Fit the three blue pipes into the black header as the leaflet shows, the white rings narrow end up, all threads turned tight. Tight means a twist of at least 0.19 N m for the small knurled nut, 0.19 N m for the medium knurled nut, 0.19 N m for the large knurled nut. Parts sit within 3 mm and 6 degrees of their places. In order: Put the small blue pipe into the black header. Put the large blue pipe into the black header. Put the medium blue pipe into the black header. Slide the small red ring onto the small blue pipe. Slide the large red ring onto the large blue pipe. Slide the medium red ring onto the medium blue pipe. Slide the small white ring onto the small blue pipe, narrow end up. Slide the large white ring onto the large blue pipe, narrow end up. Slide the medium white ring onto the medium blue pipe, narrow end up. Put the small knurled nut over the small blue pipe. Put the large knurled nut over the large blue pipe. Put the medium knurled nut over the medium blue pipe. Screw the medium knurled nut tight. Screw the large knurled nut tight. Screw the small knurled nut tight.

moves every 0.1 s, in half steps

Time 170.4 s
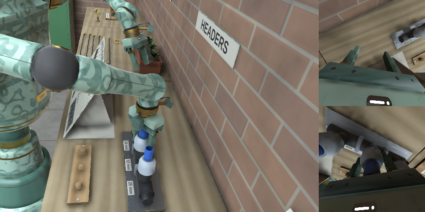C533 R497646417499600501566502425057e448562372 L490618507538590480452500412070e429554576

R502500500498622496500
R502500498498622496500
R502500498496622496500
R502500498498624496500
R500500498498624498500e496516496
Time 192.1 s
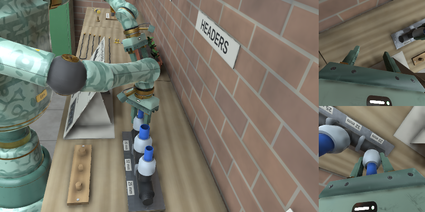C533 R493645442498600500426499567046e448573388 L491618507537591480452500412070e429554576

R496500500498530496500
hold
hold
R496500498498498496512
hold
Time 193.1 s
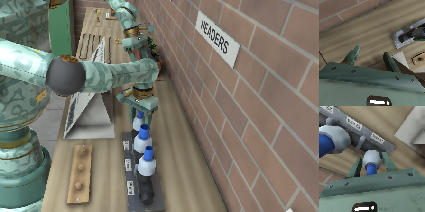C533 R493645441500600500415500553058e448573387 L490618507538590480452500412070e429554576

R500498502498382502500
R500498500500378502500
R500498498500378502500
R500500498498378502500
R500498500498378500500
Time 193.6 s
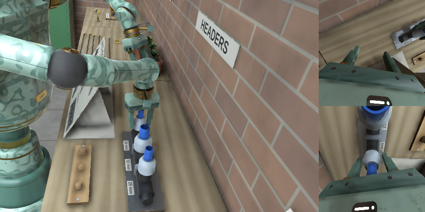C533 R493645441500600500414500448058e449569388 L490618507538590480452500412070e429554576

R498498500500380502500
R500498500500378502500
R500500500498378502500
R498500500498378502500
R500498500500378502500
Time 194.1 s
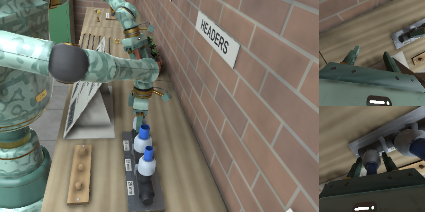C533 R493645442500600500507500400058e449566389 L490618507538590480452500412070e429554576

R500498500500378502500
R500498500498378502500
R498500500498378502500
R500498500500378502500
R500498500500378502500
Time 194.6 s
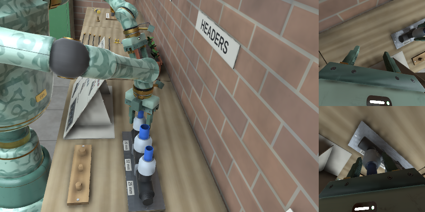C533 R493645442500600500592500461058e449564390 L490618507538590480452500412070e429554576

R500498500500378502500
R498500500498378502500
R498500500498378502500
R500498500498378502500
R500498500500386502493
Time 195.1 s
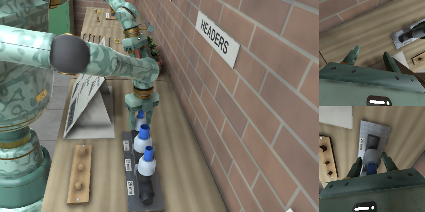C533 R493645442500600500577500564058e450562391 L490618507538590480452500412070e429554576

R500500500500426502500
R498500500500472500493
R498498500500496500500
R498498500500500500493
hold
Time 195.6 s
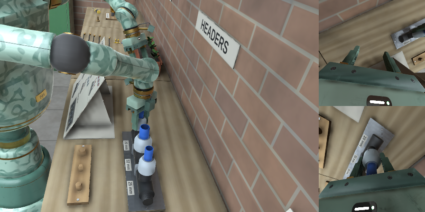C533 R493645442500600500560500580046e450561391 L490618507538590480452500412070e429554576

R498498500500508500500
R498498500500550500500
R498500500502594498500e501512494
R500500500502618498500
R500500500502622496500
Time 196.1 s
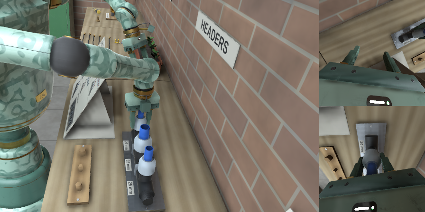C533 R493645441499600500597501525046e449563391 L490618507538590480452500412070e429554576

R500500500502622496500
R500500500502622496500
R502500500501622494500
R502500500501622494500
R502500500501622494500
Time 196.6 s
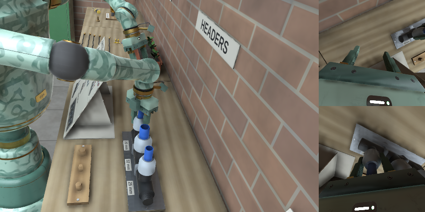C533 R492645442498600501566502425046e449565390 L490618507538590480452500412070e429554576

R502500500499622494500
R502500500499622494500
R502500498498622496500
R502500498498622496500
R502500498498622498500
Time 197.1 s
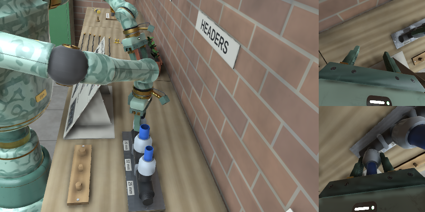C533 R492645442500600501463501407046e449567389 L490618507538590480452500412070e429554576

R502500498498622498500
R500500498498622498500
R500500498500624498500
R500500498500624498500
R500500498500622496500
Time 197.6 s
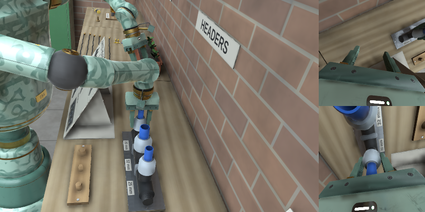C533 R493646442499600500400499491046e448570388 L490618508538590480452500412070e429554576

R500500498500622496500
R498500498500622496500e495522491
R498500498498614496500
R498500498498574496500
R498500498498530496500
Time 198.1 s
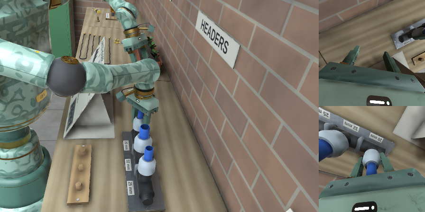C533 R493646442499600501429499571046e448574388 L490618507538590480452500412070e429554576

hold
hold
R498500498498498496511
hold
hold
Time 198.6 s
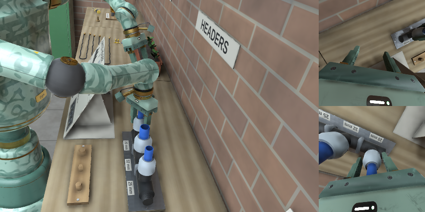C533 R493646441500600500430500571057e447575387 L490618507538590480452500412070e429554576

hold
R500500500500492500500
R500498500500450502500
R500498500498406502500
R500498500498384500500
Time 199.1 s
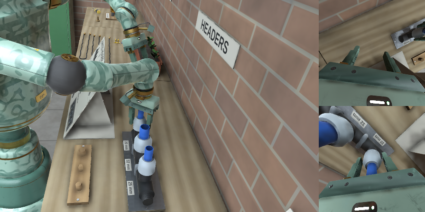C533 R493646442500600500406500534057e448573388 L490618507538590480452500412070e429554576

R500500500498380502500
R500498500500378502500
R500498500500378502500
R500498500500378502500
R500498500498378502500
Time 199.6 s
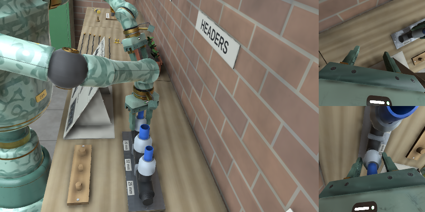C533 R493646442500600500427500431057e449569389 L490618507538590480452500412070e429554576

R498500500498378502500
R498500500498378502500
R500498500500378502500
R500498500500378502500
R500498500500378502500
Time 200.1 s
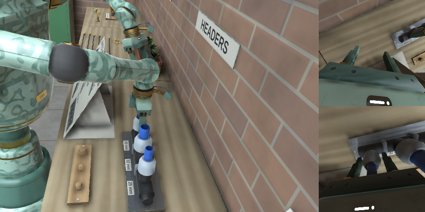C533 R493646442500600500528500404057e449566390 L490618507538590480452500412070e429554576

R500498500500378502500
R500500498498378502500
R500500500498378500500
R500498500500378502500
R498498500500378502500
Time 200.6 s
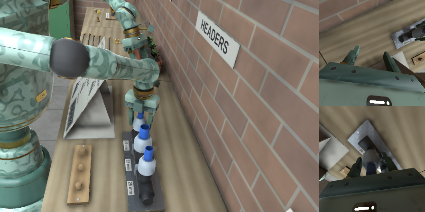C533 R493646442500600500598500482057e449564391 L490618507538590480452500412070e429554576

R498498500498378502500
R498500500498378502500
R500498500498378502500
R500498500500386502493
R500498500500426502500
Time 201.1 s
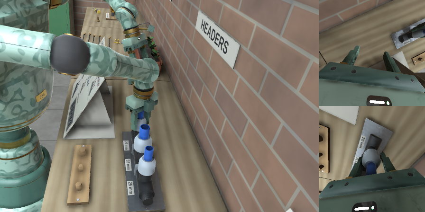C533 R493646442500600500565500576050e450562391 L490618507538590480452500412070e429554576

R498500500500470500493
hold
R500500500500500500493
hold
R500500500500510500500
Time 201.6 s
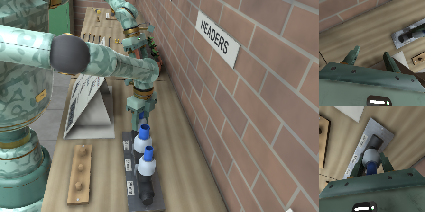C533 R493646442500600500560500580046e450562391 L490618507538590480452500412070e429554576

R500500500500550500500
R500500500500594498500
R500500500502618498500
R500500502502622496500
R502500502502622496500
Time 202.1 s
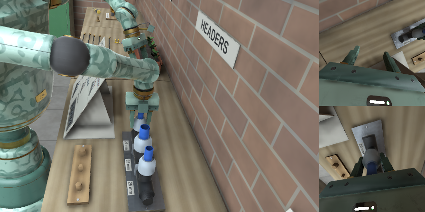C533 R493646441499600500600501503046e449563391 L490618507538590480452500412070e429554576

R502500502502622496500e499514492
R502500502500622496500
R504500502501622494500
R504500500501622494500
R504500500501622494500
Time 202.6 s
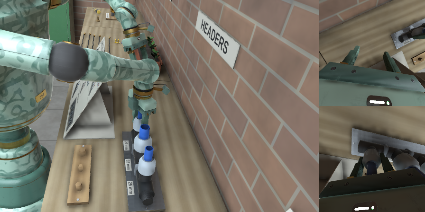C533 R492646442499600500548501412045e449566390 L490618507538590480452500412070e429554576

R504502500501622494500
R504502500498622496500
R504502498498622496500
R504502498500622496500
R504502498500622496500
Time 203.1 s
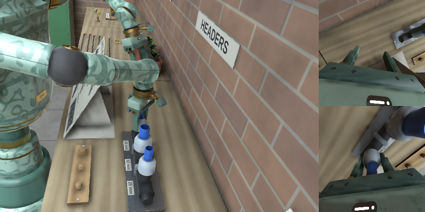C533 R492646442499600501444500417045e449568389 L490618508538590480452500412070e429554577

R504502498500622496500
R502502498500622496500
R502502498500622496500
R502502498498622496500
R502502498499622494500
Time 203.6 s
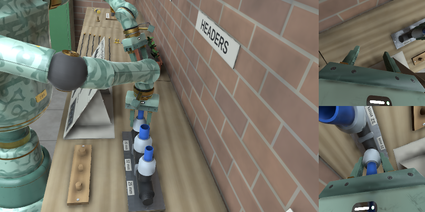C533 R493646442498600501401498513045e448571389 L490618507538590480452500412070e429554577

R500502498499622494500
R500502498498616496500
R500502498498574496500
R498502498498528496500
hold
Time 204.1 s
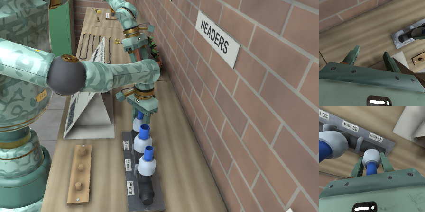C533 R493646442499600501430498571045e448574388 L490618507538590480452500412070e429554576

hold
R498502498498500496512
hold
hold
R500498498498498498500
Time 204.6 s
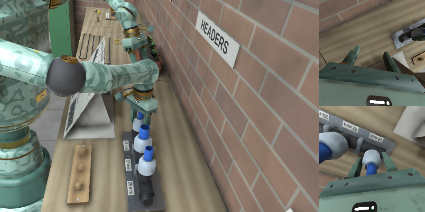C533 R493646442500600501430500571057e448574388 L490618507538590480452500412070e429554576

R500498500498490500500
R500500500498450500500
R500500500500406500500
R500498500500384502500
R500498500498378502500
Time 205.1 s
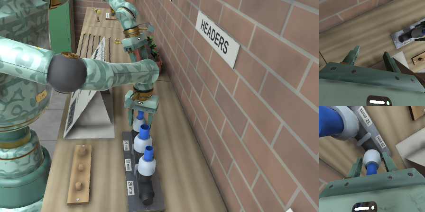C533 R493646442500600500401500512057e448572388 L490618507538590480452500412070e429554576

R500498500498378502500
R500498500500378502500
R500498500500378502500
R500500500498378502500
R500500500498378502500
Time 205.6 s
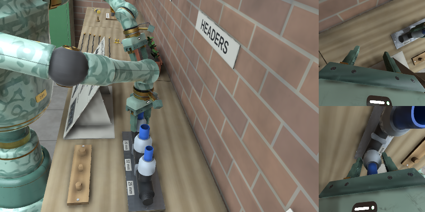C533 R493646442500600500444500417057e449568389 L490618507538590480452500412070e429554576

R500498500500378502500
R500498500500378502500
R500498498500378500500
R500498500500378502500
R498500500498378502500
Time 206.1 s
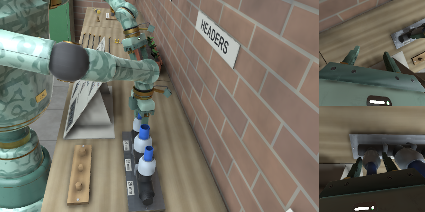C533 R493646442500600500549500413057e449566390 L490618507538590480452500412070e429554576

R498500500498378502500
R498498500498378502500
R500498500500378502500
R500498500500378502500
R500500500498378502500
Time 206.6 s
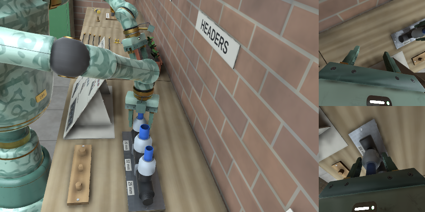C533 R493646442500600500600500504057e449564391 L490618507538590480452500412070e429554576

R500498500498378502500
R500498500500378502500
R500498498500386502493
R498500498500428502500
R498500500500472500493
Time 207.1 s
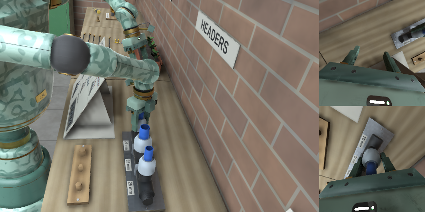C533 R493646441500600500561500579045e450562391 L490618507538590480452500412070e429554576

hold
R500500502500500500493
hold
R500500502500508500500
R500500502500550498504
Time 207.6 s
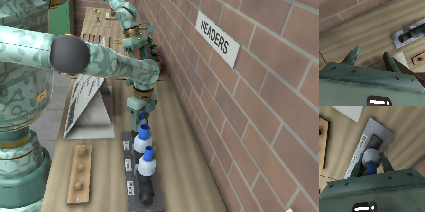C533 R493646441500600500565500576045e449562392 L490618507538590480452500412070e429554576

R500500502500594498500
R500500502502618498500e499512494
R500500502502624496500
R502500502502624496500
R502500504500624496500
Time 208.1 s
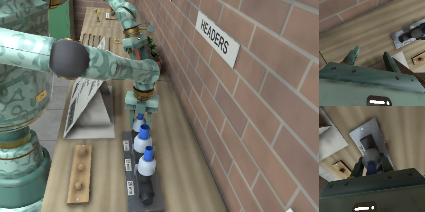C533 R492646441498600500598502482045e449564391 L490618507538590480452500412070e429554576

R504500504501624494500
R504500504501624494500
R506500503501624494500
R506500503499624492500
R506500501499624492500
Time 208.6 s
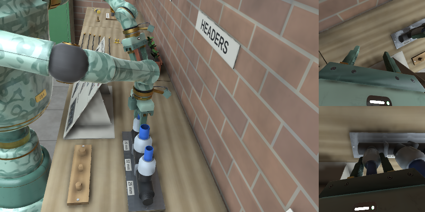C533 R492646442498600501529502404045e449566390 L490618507538590480452500412070e429554576

R506500501499624494500
R506500501497624494500
R506500499496624496500
R506500499496624496500
R506500497498624498500
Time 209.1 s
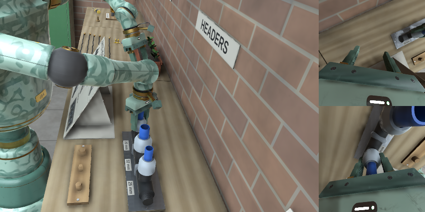C533 R492646442500600501428500431045e449569389 L490618507538590480452500412070e429554577

R504502496498624498500
R504502496498624498500
R502502496498624498500
R502502496500626498500
R500502496500626496500
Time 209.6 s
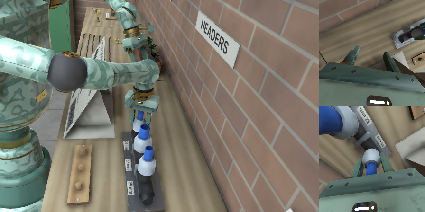C533 R493647442499600501406499534045e448572389 L490618508538590480452500412070e429554577

R500502496500616496500e496522496
R500502496500576496500
hold
R498502496498512498500
hold
hold
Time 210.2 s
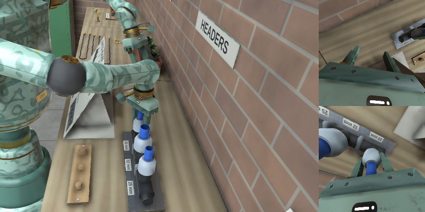C533 R493647442500600501427499568045e448574388 L490618507538590480452500412070e429554576

R496502496498508498520
hold
hold
R502500496
R502494500
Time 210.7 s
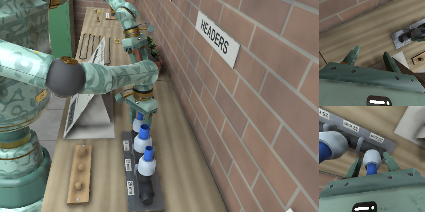C533 R493647441500600500429500570065e447575388 L490618507538590480452500412070e429554576

R500462502
R500430502500496498500
R502406500501486492500
R502396500504476486500
R504390500504472482500
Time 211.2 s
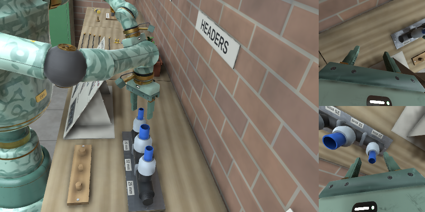C533 R494629442506600501423504564065e449564382 L490618507538590480452500412070e429554576

R504390502504470482540
R504390502502470484540
R504392502502470484533
R504400502504472484500
R502414502504476486500
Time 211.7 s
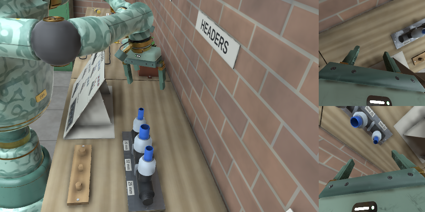C533 R495601442521597508410516541110e448547374 L490618507538590480452500412070e429554576

R500446502501486492500
R500480502500494498500
hold
hold
hold
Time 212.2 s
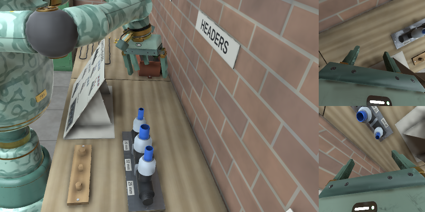C533 R495594443524597511408519535110e448544373 L490618507538590480452500412070e429554576

hold
hold
hold
hold
hold
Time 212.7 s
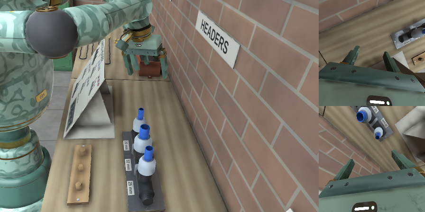C533 R495594443524597511408519535110e448544373 L490618507538590480452500412070e429554576

hold
hold
hold
hold
hold
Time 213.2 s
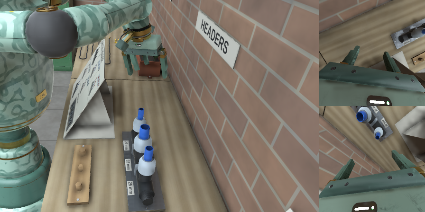C533 R495594443524597511408519535110e448544373 L490618507538590480452500412070e429554576

done
